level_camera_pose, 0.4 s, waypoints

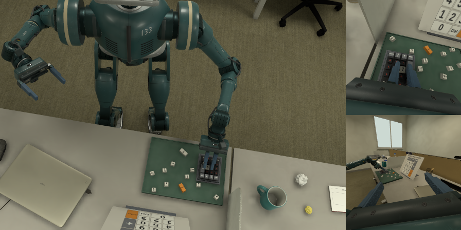R -350 1101 599, 74 7 -67, -64 -25 -73, 110. L 264 1312 388, -12 71 -70, -99 -1 17, 19. Base. Camera 2117, 8 90 42, 100 -9 0
R413775400574507433436475427110 L566828347488571430401499517019 B500500500

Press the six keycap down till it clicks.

R412775400 L566827347488571430401500516000
